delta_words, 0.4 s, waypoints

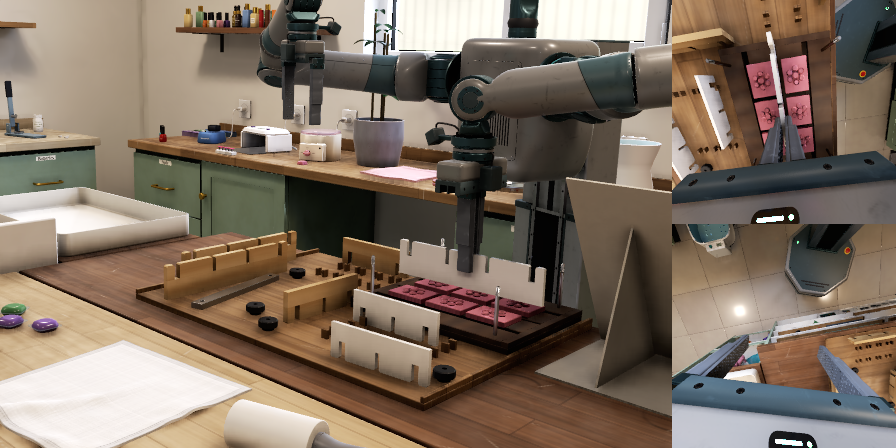R -73 151 1836, 0 100 0, 46 0 -89, 128. L 218 328 1262, 1 100 -1, 69 0 73, 5. Base. Camera 425, 1 21 98, 100 -3 0

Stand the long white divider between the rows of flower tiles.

R away 1 tipaway 0 L right 1 down 8 near 1 tipaway 0 close 5 B500500500
